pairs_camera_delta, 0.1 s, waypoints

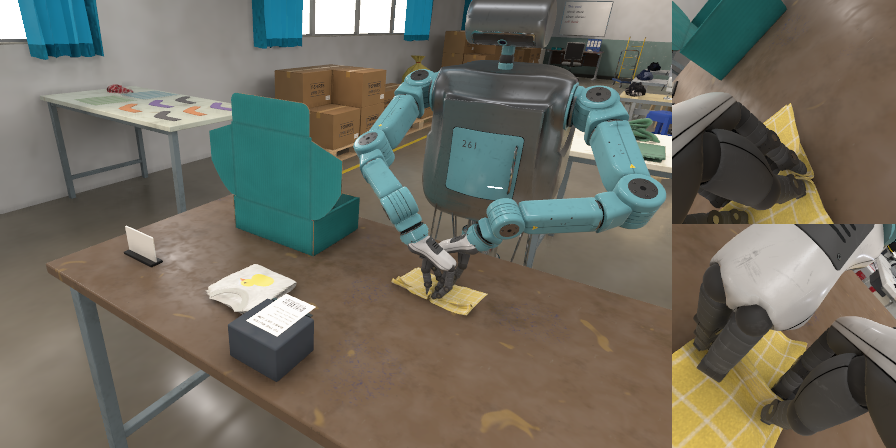R 232 157 1062, -3 91 42, 83 25 -50, 0, tips 14 35 125, 17 50 125, 4 50 125. L 275 135 1116, -5 91 41, 84 26 -48, 0, tips 13 -37 125, 23 -49 125, 4 -50 126. Base. Camera 1395, 3 -91 -42

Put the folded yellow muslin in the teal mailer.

R: position x=+2 y=-33 z=-11 rotation rx=+0.0 ry=+0.0 rz=+0.1 thumb thumb_x=+4 thumb_y=+22 thumb_z=-7 index index_x=+2 index_y=-13 index_z=-5 middle middle_x=+0 middle_y=-5 middle_z=-2 | L: position x=+4 y=-33 z=-11 rotation rx=+0.1 ry=+0.1 rz=-0.1 thumb thumb_x=+4 thumb_y=-21 thumb_z=-8 index index_x=-3 index_y=+13 index_z=-5 middle middle_x=+0 middle_y=+7 middle_z=-4 | base forward=+0 left=+0 turn_left=+0.0
